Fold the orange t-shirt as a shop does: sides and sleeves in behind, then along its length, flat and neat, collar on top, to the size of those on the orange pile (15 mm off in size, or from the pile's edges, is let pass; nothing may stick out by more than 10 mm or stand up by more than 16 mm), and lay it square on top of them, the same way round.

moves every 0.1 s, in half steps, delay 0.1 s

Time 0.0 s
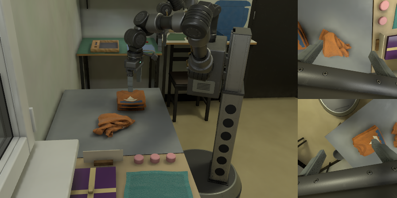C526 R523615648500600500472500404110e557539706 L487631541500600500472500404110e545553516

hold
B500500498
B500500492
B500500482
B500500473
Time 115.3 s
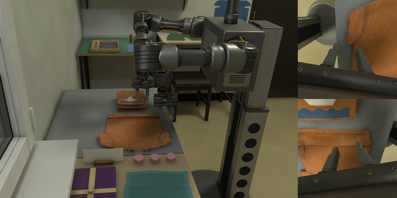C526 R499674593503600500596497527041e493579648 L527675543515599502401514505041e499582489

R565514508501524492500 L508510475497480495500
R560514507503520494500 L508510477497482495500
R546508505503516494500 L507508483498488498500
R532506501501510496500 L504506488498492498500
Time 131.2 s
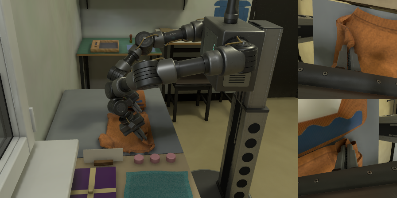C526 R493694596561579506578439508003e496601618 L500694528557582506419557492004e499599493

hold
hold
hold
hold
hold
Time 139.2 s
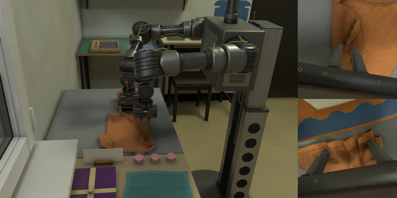C526 R479697593505600500599495510092e492592640 L499687537500600500400500499022e500586485

hold
hold
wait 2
R502504500500500498508
R506504501
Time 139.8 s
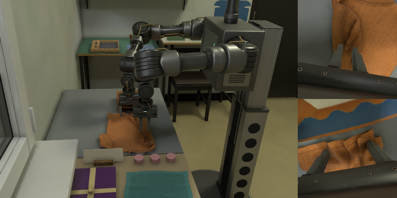C526 R479697593504600500599496510089e492592640 L499687537500600500400500499022e500586485

R508504501500500500511
R510504502
R510502502500500498507
R510502502
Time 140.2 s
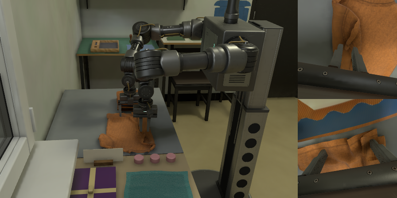C526 R480697593504600500599496510108e492592640 L499687537500600500400500499022e500586485

R508504501
hold
hold
hold
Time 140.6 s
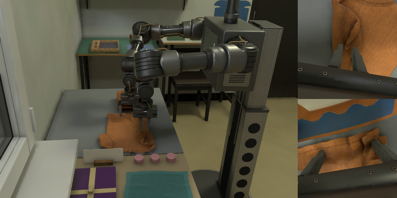C526 R481697593504600500599496510109e492592640 L499687537500600500400500499022e500586485

hold
L500504500500502500500
L500508500
L500514500500502500500
L500516500500502500500
L502518500500504498500
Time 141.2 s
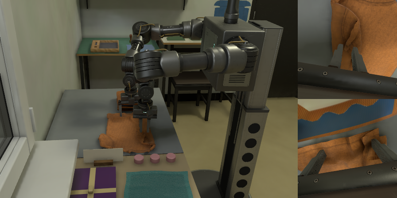C526 R481697593504600500599496510109e492592640 L499689537500600500400500500022e500588485

L502518502
L500516502502502500500
L500512500502502500500
L500506500500502500500
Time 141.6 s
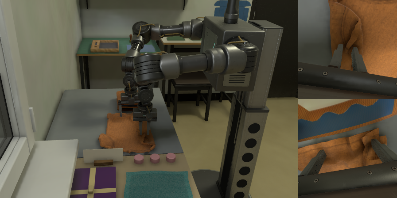C526 R481697593504600500599496510109e492592641 L499692537500600501400500502022e500591485

hold
hold
L500500500500500500478
hold
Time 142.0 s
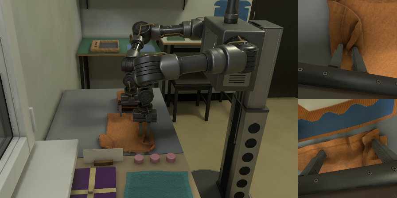C526 R481697593504600500599496510109e492592641 L499693537500600500400500503022e500591485

hold
hold
hold
hold
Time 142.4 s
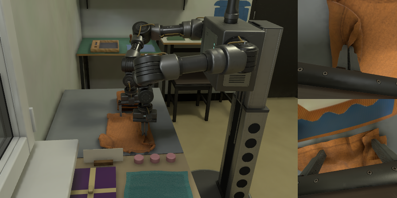C526 R481697593504600500599496510109e492592641 L499693537500600500400500503002e500591485

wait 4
L496494501500496500500
L491490503500492500500
L488486502500486502500
L486486502500480500500
L482486501502476498500
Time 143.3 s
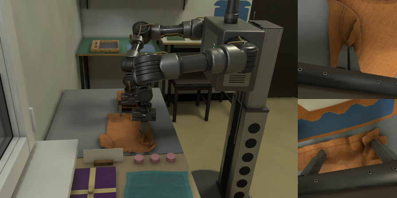C526 R481697593504600500599496510109e492592641 L498691537500600500400500497002e500590485

L480488499503474496500
L480492497505472495500
L482494499507474493500
L482496499507474491500e504500485
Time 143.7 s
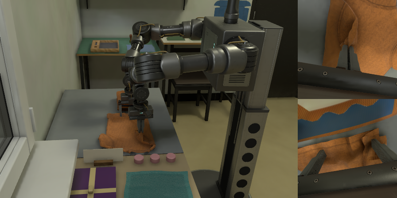C526 R481697593504600500599496510109e492592641 L493689537503600503403503476002e501589482

L482498497507474491500e504502485
L485500496507474493500e507506479
L485502496507474493500e507508481
L483502493507474491500
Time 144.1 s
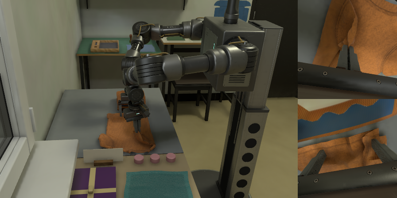C526 R481697593504600500599496510109e492592641 L490688537507599509408510461002e502590480

L485504492507476491500
L485506490507476491500
L486506488507476491500
L486506488510476489500
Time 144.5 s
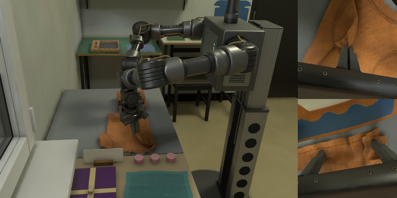C526 R481697593504600500599496510109e492592640 L487689535512598516419519445002e504593475

L488508488510474489500
L486510486508474489500
L488512486507476491500
L490514486507478491500
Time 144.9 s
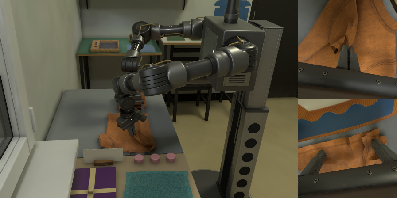C526 R481697593504600500599496510109e493592640 L484691532515596525432529432002e506597470

L490514484507480491500
L494512489507486493500
L495508491505490497500
L499504496502494498500
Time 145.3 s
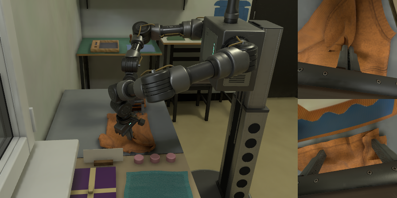C526 R481697593504600500599496510109e493592640 L482694529517593532442536426002e508600467

hold
hold
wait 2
L498504500500500498500
L498506502500500498512
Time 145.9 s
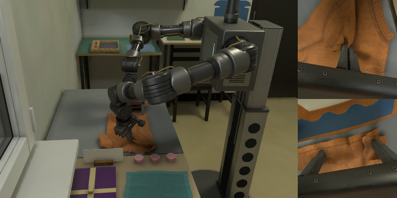C526 R481697593504600500599496510109e492592640 L482694529517593533444536426002e509600467

hold
L498500500
hold
L500500500500500500510
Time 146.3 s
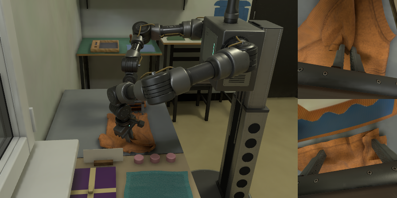C526 R481697593504600500599496510109e492592640 L482695529518593533444537426014e508601467

L500498500
L500496500
hold
hold
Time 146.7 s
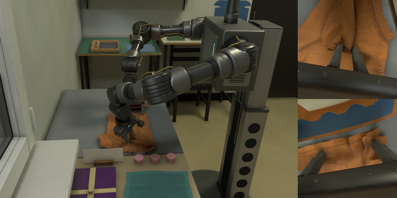C526 R481697593504600500599496510109e492592640 L482694528518593533444537426024e509600467

hold
R504494501 L498492498498502502500
R504484501 L497482495496506501503
R500472502500498498500 L495472491493510503500
R496466501500498498495 L492468489493512507504
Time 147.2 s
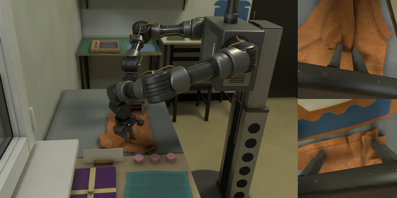C526 R481695593504600500599496510109e492590641 L481692528518594531442535426026e508597468

R490468500 L485470492493518509500e490460513
R484474499501500496483 L477476492492522511500e487464520
R476482500 L470480495492524511500
R467484501500500498485 L468484495493524509504
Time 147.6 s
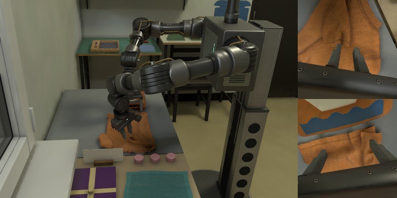C526 R479689593506600501599494510092e492586641 L478686526515596523430527433028e506590471

R463488502500500498500 L466486497493524509500
R459490502501500496487 L466490497493524509500
R459492502 L464492496493526509500
R459494502500500498489 L464494496495526507504
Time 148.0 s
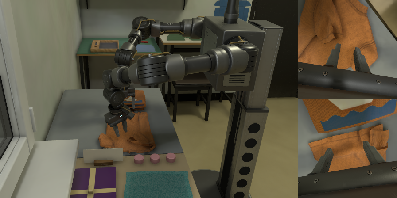C526 R471686593509600501599491510066e492585637 L470683525512598516418519446032e503587478

R459498502500500498500 L464498496495526507500
R462500500500500498491 L464498496493526507500
R464502498500500498500 L464502496493526507500
R464506500500500498491 L464504498493526507503
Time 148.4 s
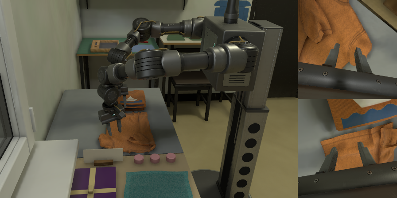C526 R463686593510599501599490511046e493587631 L463683524509599510408512462036e500585486

R464510500500500498500 L466508499493526505500
R464512500500500498493 L466510499493524505500
R467514501 L466512499495524505500
R472514500500500498497 L470512499495522505500
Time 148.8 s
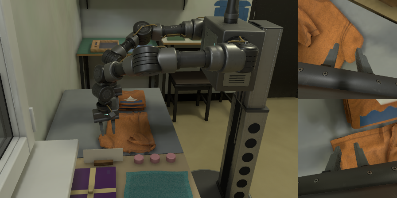C526 R456688594512599501599488510030e494590625 L456684524507600504403508477039e498585493

R476512498 L476510498495516503500
R482508497 L484508499496512501500
L492504499
hold
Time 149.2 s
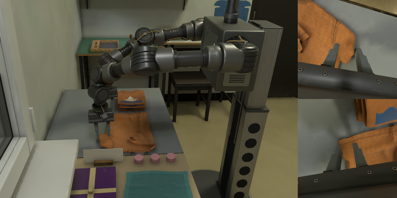C526 R451690593513599501599487511027e496596615 L451687524506600500401506490039e497588501

hold
R500500500
hold
hold
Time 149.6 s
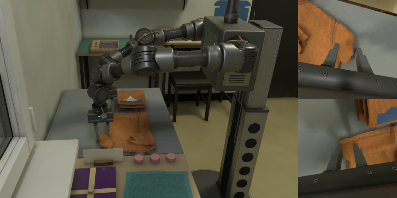C526 R450690593513599501599487510027e496596615 L451687524506600500401505490039e497588501

R498502500 L498504500
R496506499 L498510500
R494510497500502502500 L498516500
R492514497 L498522500502500500500
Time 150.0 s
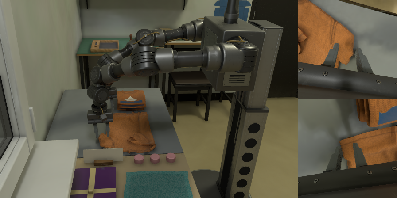C526 R450691593513599501599487510027e497598614 L451688524505600500401505490039e497589501

R494518497 L500526500
R498518498 L500526498
R498516500 L500524500
R500516500 L500522500e501528506
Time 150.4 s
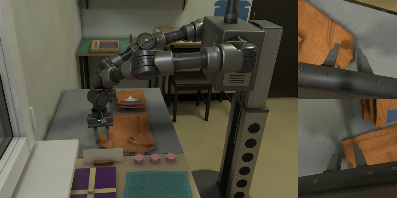C526 R449694593513599501599487510027e498601611 L450693523505600501401506490039e498592502

R502514500 L500518502e503526505
R500510502 L500514500e501520504
Le502510502
R500502500e503506494
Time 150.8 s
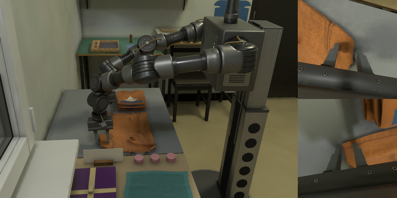C526 R449697593512599501599488510027e499604610 L450697523505600501401506490039e498597503

Re503504494
hold
hold
L500500500
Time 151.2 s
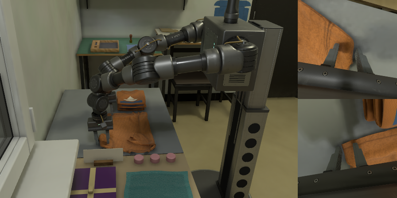C526 R449697593512599501599488510027e499605610 L450697523505600501401505490039e498598503

R500502500 L500502500
R500504500 L502504500
R502506500 L502504500
L500504500
L498506500
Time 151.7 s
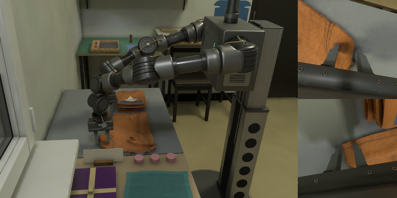C526 R449698593512599501599488510027e499605610 L451698523505600501401505490039e498598503

L500506500
L500506500
R502506500500500500496 L500506500500500500491
R504506501 L504506501
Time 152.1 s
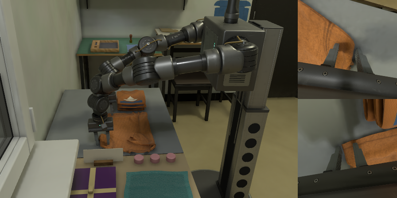C526 R449698593511599501599489510027e499605610 L450698523505600501401505490039e498599504

R506506501500500498491 L508506501500500500483
R508506499 L510506500
R508504499500500498492 L510506500500500500490
R510506500 L512504500
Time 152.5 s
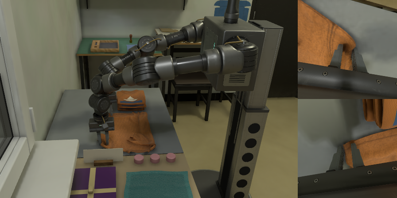C526 R450698593512599501599488509011e499604611 L452698524505600501401505490013e498598501

R510504502500500500494 L512506500500500500494
R512504502500500498494 L512504500500500500494
R510506502 L510506500
R508504501 L506506499
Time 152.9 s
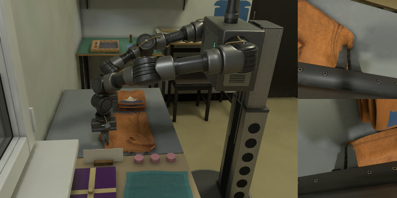C526 R451698593512599501599488509003e498603613 L454698524505600501401505490005e499597498

R504504501
hold
hold
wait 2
R502502500499500504500 L504498501498502500500
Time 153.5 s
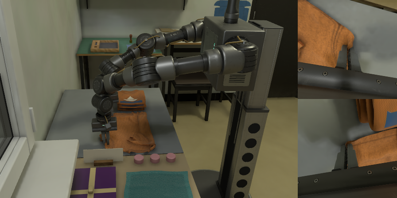C526 R452698593512599501599488509003e498603614 L454698524505600501401505490005e499597498

R502498500499498506500 L504492501498502502500
R504494503500498510500 L506482501499500506500
R506486501499500516500 L508474499499500508500
R508478499497500520500 L512470500498500512500
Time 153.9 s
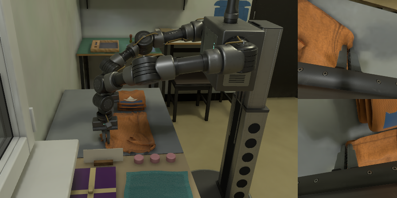C526 R453697593507600501599493510003e494598624 L455696524502600500400502490005e499594494

R510478500497500522500 L518470503498500514500
R512482502497500522500 L522472503497500518500
R514484500497500522500 L524474502499500518500
R518486501497500522500 L528480502499500518500
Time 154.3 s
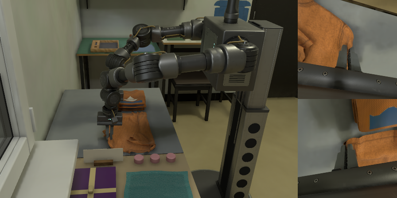C526 R454693593493600500599507510003e493594635 L458690524493600498401493491005e500590487

R520488501499500522500 L530482503499500518500
R520490503499500520500 L532484503499500516500
R522492503497500518500 L532486503499500516500
R522496503497500516500 L532492503497500516500
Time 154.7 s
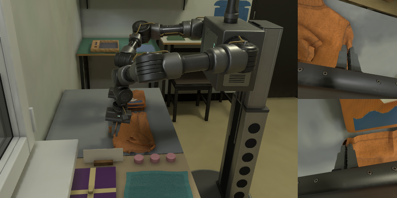C526 R459691594476597498596524510003e493591645 L465686525478598498403478490005e503587478

R522498501499500516500 L532496503497500516500
R524502502499500518500 L534502503497500516500e499498496
R524504502497500518500 L534506501499500518500
R522506503497500516500 L532508503499502518500
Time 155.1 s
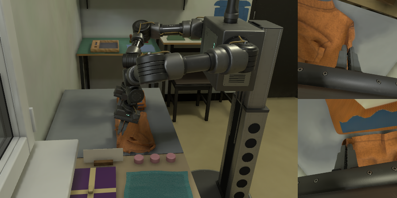C526 R464690594464593497593536509003e493592648 L472685525467594496406466491005e503587477

R520508503499500516500 L532512503497502516500
R520510503499500518500 L532516503497500516500
R520512501499500518500 L528518502497500516500
R516514503497500516500 L526518502498500514500
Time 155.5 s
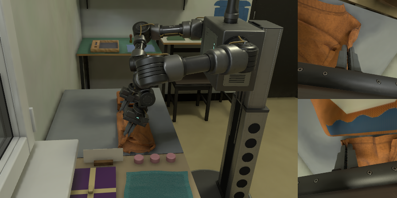C526 R468692595453588496587548509003e493595648 L479688526455589496411455492005e503591478

R512512500498500514500 L522520503498500512500
R510510502498500510500 L514516502499500508500
R508508501499500508500 L510514502499500506500
R502504500 L504506499
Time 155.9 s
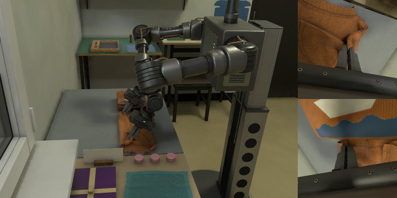C526 R470694595445583494583555508003e494599648 L483691527449586495415448492005e502596481

hold
hold
hold
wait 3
R502500500502498500500 L496500499
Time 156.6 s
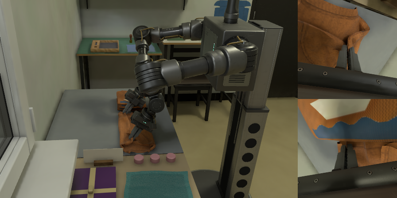C526 R470695595444583494582556508003e494599648 L483692526448585494415448492005e502596482

R502498500502498498511 L494500501502498500511
hold
R500496500500500500516 L498498500502500500522
R500494500 L500496500
